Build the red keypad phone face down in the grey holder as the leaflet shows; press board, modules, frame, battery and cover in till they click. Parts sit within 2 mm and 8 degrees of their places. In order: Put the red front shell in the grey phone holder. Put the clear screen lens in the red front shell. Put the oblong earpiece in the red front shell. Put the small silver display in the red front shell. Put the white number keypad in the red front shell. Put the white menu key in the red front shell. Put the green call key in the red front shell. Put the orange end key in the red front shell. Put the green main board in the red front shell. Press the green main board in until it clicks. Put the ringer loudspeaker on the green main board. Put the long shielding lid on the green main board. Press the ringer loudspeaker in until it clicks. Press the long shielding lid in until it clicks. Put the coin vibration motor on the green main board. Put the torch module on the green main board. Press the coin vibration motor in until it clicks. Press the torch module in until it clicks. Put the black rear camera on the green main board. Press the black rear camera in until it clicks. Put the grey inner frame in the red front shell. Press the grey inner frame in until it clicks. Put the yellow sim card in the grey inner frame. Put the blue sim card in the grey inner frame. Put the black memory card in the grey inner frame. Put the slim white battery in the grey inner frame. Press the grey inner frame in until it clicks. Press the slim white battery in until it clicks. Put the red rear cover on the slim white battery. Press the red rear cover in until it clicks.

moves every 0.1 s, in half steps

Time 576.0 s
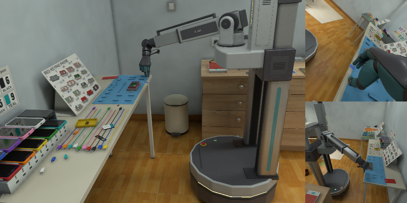C524 R484647698500600496481496402034t515521622i524570623m506569623r492532579l482532571e505591714

Rt500500499i500496499m500498499r500500499 B449530500
Rt500503499i500495500m500497499r500499496l501499497 B449530500
Rt500503500i500499500m501500500r500500499l501500500 B451529500
Rt500504499m500499500 B457526500
Rt500506499i500499500m500498500r500499497l501500498 B464521500
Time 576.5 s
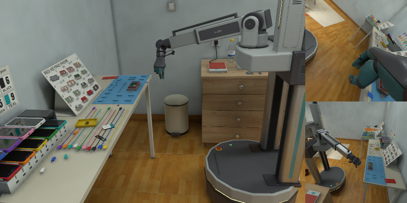C524 R509646680499600497481496402026t515526622i524567623m507567623r492531577l482532570e530591696

Rt500501500i500501500m500501500r500500501l500500501 B473516500
B483510500
Ri500502500l500501502
hold
hold
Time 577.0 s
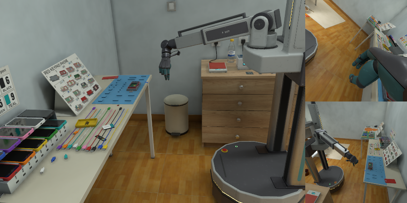C524 R516647675499600496481496402026t515527622i524568623m507568623r492531578l482532570e538591690

hold
hold
hold
hold
R484500511498518502500
